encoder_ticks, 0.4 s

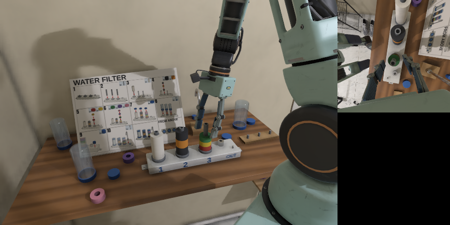R joints 12 23 -24 122 30 48 -141, 373 -154 983, 3 24 -97, 99 -12 0, 62. Torso joints 414. Base. Camera 0 336 1367, 67 -58 -47, -68 -74 -5
2190,2307,1772,3433,2385,2597,446,62,414,0,0,2048

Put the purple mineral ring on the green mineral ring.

2078,2225,1772,3375,2289,2673,642,62,414,0,0,2048
